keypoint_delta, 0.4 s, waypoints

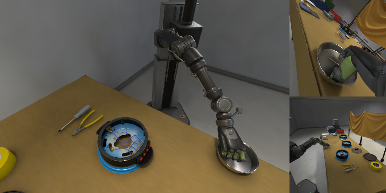R 374 560 276, 14 97 -19, 7 -21 -98, 23, tips 18 21 97, 20 72 98, 7 50 71, -12 47 63, -26 44 58. Camera 579, 1 66 75, 100 -2 0

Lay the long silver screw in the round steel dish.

R500505500500498494499500503t500505499i500500500m500500500r500500500l500500500
